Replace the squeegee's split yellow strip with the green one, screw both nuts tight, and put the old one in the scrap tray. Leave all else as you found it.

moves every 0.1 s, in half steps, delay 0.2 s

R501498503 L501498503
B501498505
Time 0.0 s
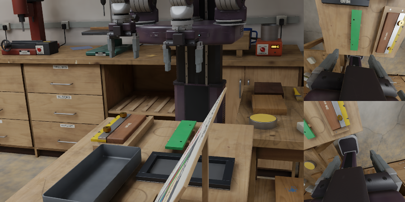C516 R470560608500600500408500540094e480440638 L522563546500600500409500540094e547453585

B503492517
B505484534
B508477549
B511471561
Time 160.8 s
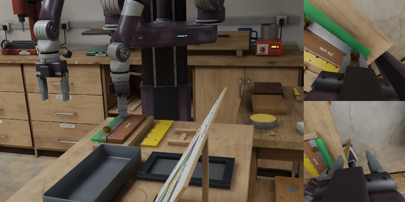C516 R414584554500600500404500528070e433470590 L468608573499600500492500600024e499492597

L505500502500614500500
L506500501498612499500
L506500501498612499500
L506498501500610500500
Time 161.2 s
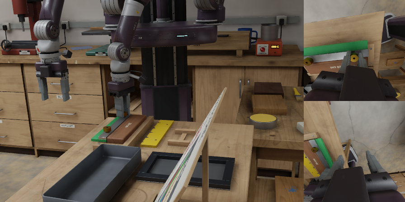C516 R414584554500600500404500528070e433470590 L468608574499600500566500575024e499492597

L504498500500612500500
L504498500500612500500
L504498500499612502500
L503500499499604502511
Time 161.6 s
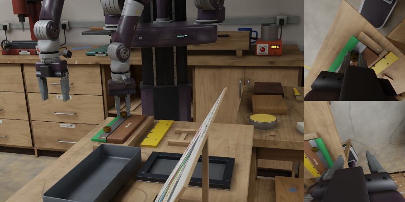C516 R414584554500600500404500528070e433470590 L468608574500600501600500504024e499492597

L502498501500568500500
L502498501500526500500
hold
hold
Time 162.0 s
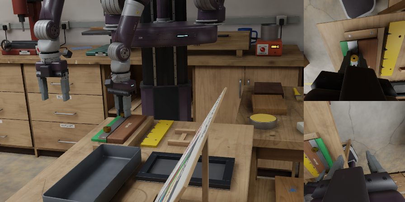C516 R414584554500600500404500528070e433470590 L469608574500600500580500441024e499492597

hold
hold
hold
L502498501500454500500
L502500501500408500500
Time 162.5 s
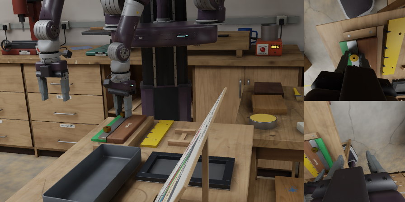C516 R414584554500600500404500528070e433470590 L469608573500600500579500439035e499492597

L504500502498388499500
L503498503498386499500
L501496503500384500500
L501498503500386500500
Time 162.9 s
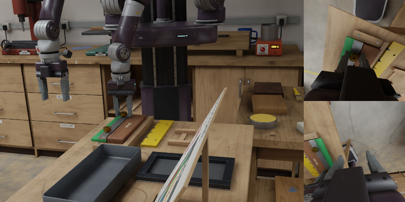C516 R414584554500600500404500528070e433470590 L469608573500600500600500497035e499493597

L502498501500388500500
L504498502500386500500
L504498502500384500500
L501500503501386498500
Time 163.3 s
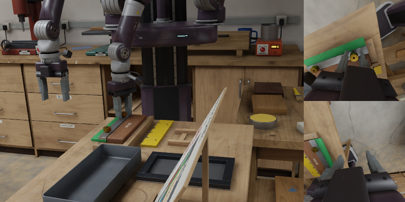C516 R414584554500600500404500528070e433470590 L468608573500600500577500564035e499492597

Re500502500 L501498503501386498500e493500497
L501498503500386500500
L502498501498386499500
L504500502500384500500
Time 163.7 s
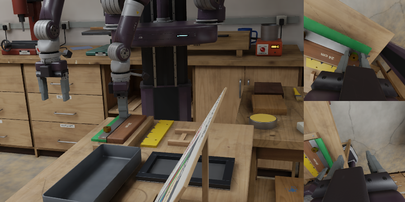C516 R414584554500600500404500528070e433470590 L469608573500600500494500600035e499492597

L501498503500386500500
L501498503500386500500
L501498503500384500500
L504498502500386500500
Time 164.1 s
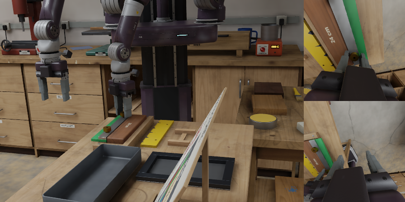C516 R414584554500600500404500528070e433470590 L468608573500600500422500562035e499492597

L504498502500386500500
L502498501500388500500
L502498501500386500500
L501498503500384500500
